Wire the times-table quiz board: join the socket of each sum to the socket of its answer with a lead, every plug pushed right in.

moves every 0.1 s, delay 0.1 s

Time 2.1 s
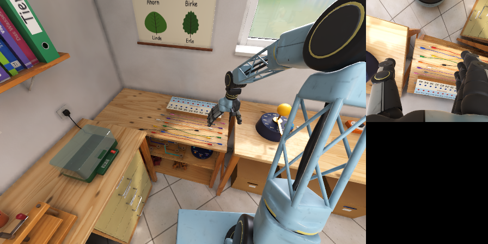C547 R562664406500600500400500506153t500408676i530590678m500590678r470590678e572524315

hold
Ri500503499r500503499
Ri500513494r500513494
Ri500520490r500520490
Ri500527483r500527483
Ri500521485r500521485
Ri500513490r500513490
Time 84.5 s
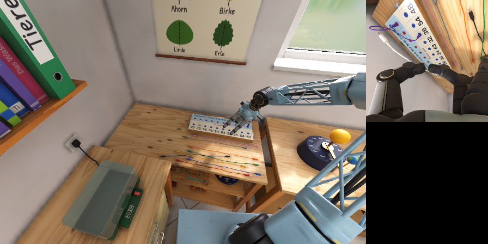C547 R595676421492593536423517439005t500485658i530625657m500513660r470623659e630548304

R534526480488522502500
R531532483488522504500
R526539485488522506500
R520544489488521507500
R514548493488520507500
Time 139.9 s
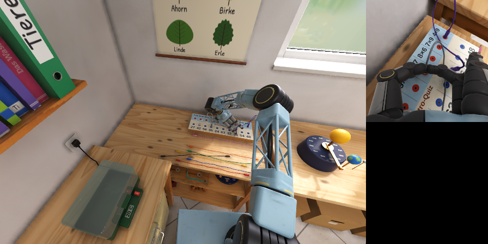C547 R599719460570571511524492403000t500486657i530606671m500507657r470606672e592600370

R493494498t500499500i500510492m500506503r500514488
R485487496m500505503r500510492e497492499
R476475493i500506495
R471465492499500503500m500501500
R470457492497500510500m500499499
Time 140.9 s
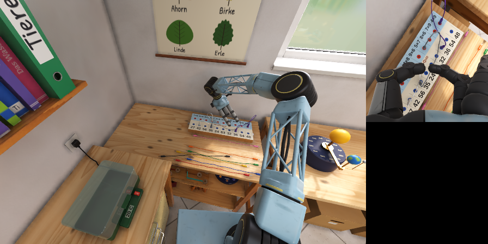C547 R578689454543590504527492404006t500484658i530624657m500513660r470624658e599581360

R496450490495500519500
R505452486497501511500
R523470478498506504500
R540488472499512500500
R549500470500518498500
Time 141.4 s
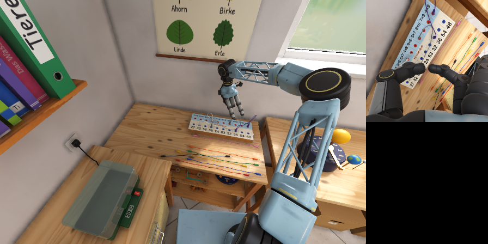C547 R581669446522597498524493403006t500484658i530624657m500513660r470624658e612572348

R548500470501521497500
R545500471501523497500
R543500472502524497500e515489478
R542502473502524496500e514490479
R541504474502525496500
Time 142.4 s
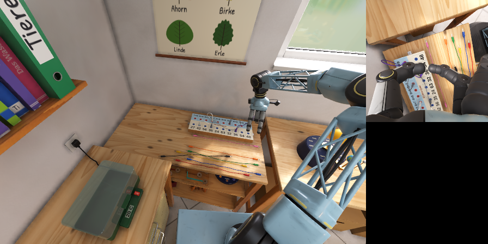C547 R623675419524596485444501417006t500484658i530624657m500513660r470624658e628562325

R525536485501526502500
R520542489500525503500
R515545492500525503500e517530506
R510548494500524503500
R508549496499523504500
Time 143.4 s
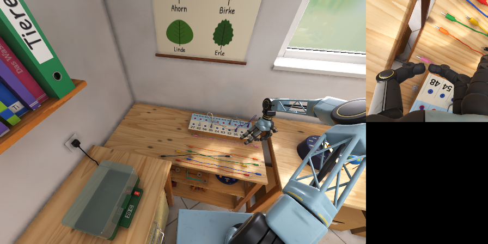C547 R636719410496596473401491485006t500484658i530624657m500513660r470624658e641589331

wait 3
R500500500
hold
hold
R500507502500501500500
R501515505500502500500
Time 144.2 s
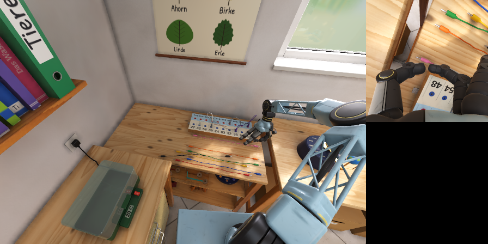C547 R636721410495596473401491487006t500484658i530624657m500513660r470624658e642591331

R502524506
R502526505
R501523502
R500517501501500499500
R498509496
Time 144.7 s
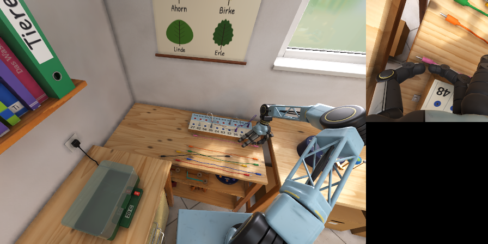C547 R637732412494596473401491489006t500484658i530624657m500513660r470624658e642600335

R497503491
R497499486
R497500482
R496501481m500501501
R496501481t500500501
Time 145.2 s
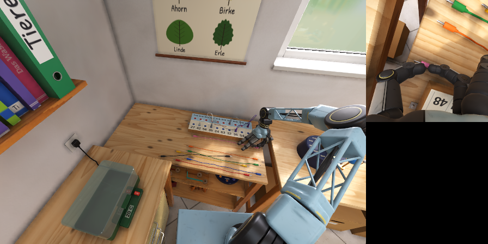C547 R636733406495596474401492489004t500485657i530624657m500512659r470624658e643597333

R496502481e507494488
R496502481
R496502483
R497502486t500498503
R498502492t500497503
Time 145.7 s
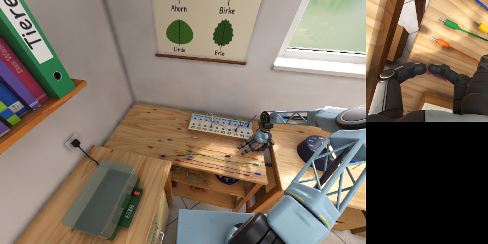C547 R633733397495596474401492489004t500486657i530624657m500513660r470624658e646593327

Rt500499501
R500500499
Rt500500499
hold
hold
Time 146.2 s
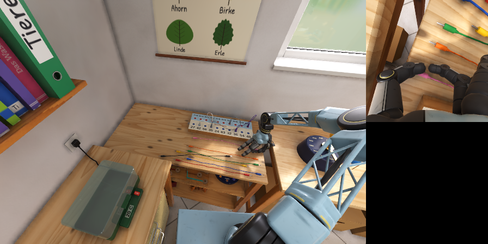C547 R633734396495596474401492489005t500485658i530624657m500513660r470624658e646592326

R500491503t500497500m500503500
R501481505500498499500t500494500m500506500
R500475506500491496500
R498475506499483492500
R496476506497475489500
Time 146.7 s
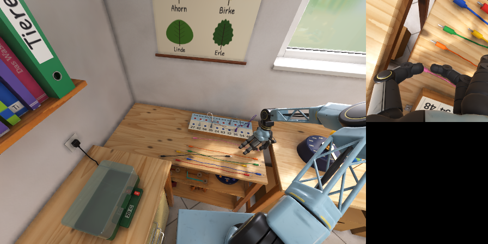C547 R633726398501596473402495480015t500480658i530624657m500518660r470624658e644588326

R495477505495470487500
R493479504493469486500
R490480503491468486500
R486484502488468487500
R483489499486469488500e470493523
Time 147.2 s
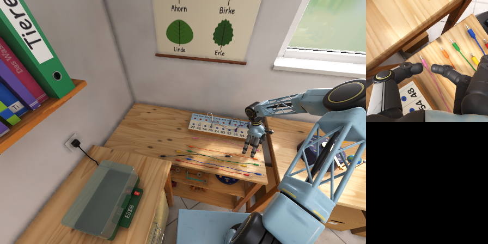C547 R631715400536589473427509432017t500479658i530624657m500519660r470624658e629575335

R480497497484470490500
R479504495482472491500
R481512496482476492500
R485518497483480493500
R492520498488487496500
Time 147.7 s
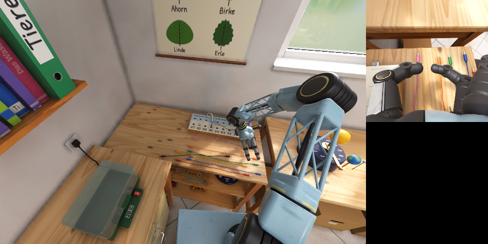C547 R622716398562574474469493405017t500479658i530624657m500519660r470624658e615576348

R496519499493494498500
R499511499
R499505500499500500500
hold
hold
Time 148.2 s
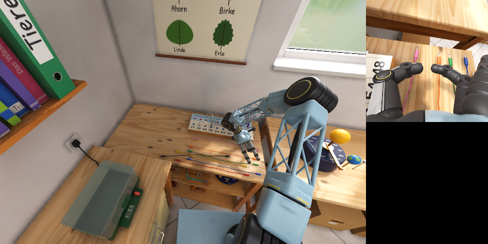C547 R620723398566570473477484404017t500479658i530624657m500519660r470624658e611584354

hold
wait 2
R503502501500503500500t500498500m500502500
R507504503500506500500
R509505504500511500500
R509505505500514500500
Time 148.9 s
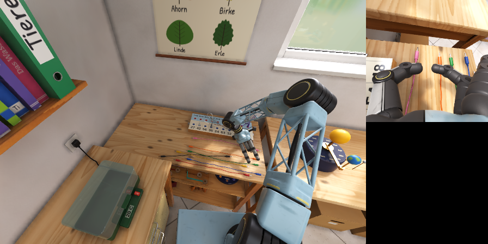C547 R622724399564570469471484406020t500478657i530624657m500521660r470624658e612585355

R508505505500516500500
R508505504500517500500
R508505504500518500500e508521503
R508505504500518500500e508522503
R509506504500518500500e508521502
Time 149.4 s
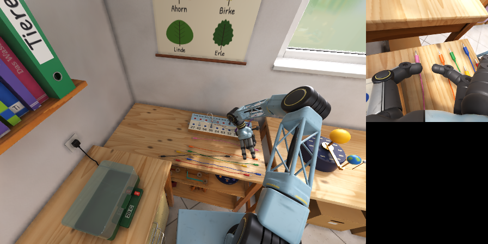C547 R626726400552570450444484419021t500477658i530624657m500521660r470624658e615594357

R510507504500516499500e507521502
R514513504500511499500e506521502
R516519503500505500500
R513517500
R507513498
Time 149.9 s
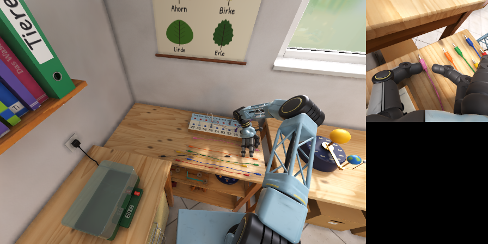C547 R632733402541569441428484432021t500477658i530624657m500521660r470624658e618606358

R503506498
hold
hold
Rt500502501m500498500
R500500500t500505501m500495500
Rm500495500
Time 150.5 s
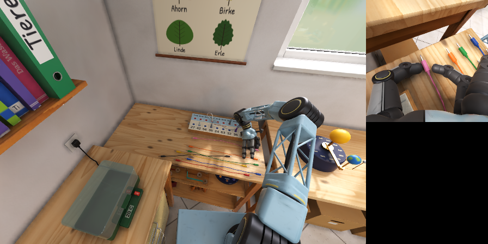C547 R634735401541570441429484432020t500478657i530624657m500521660r470624658e619608358

Rt500504500m500495500
Rt500504500m500495500
Rm500495500
Rt500504500m500499500
Rt500501498m500496498
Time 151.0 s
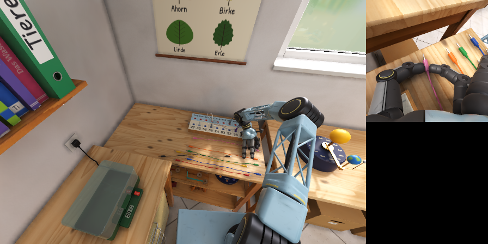C547 R634735401541570441429484432007t500483658i530624657m500513661r470624658e619608358

Rt500505495i500497503m500489493r500497502
Rt500509493i500493506m500482489r500493505
Rt500508495i500492506m500487492r500491508
Rt500507497i500492506m500489495r500493506
Rt500509495i500492506m500487493r500493505
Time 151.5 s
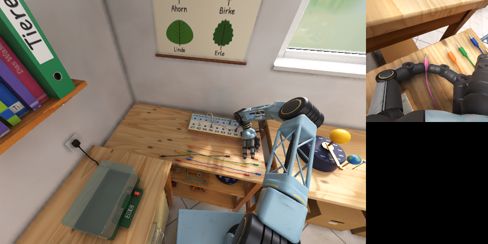C547 R634735402541570441429484432005t500484658i530618663m500512659r470616664e619608358

Rt500510494i500492505m500485491
Rt500512493i500492505m500482490r500494504
Rt500513492i500492505m500480488
Rt500515491i500492505m500478486
Rt500516490i500492504m500477485
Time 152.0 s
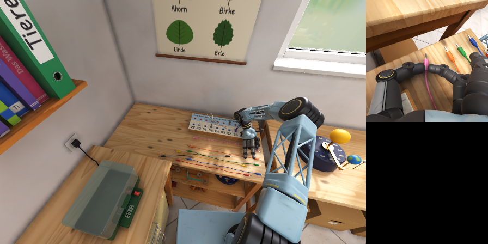C547 R634735402540570441429483432005t500484659i530606671m500511660r470611668e619608358

Rr500497502
R501498500i500496502
R501489500i500496502
R500478500503499499500
R498465501507497502500t500516490m500478486
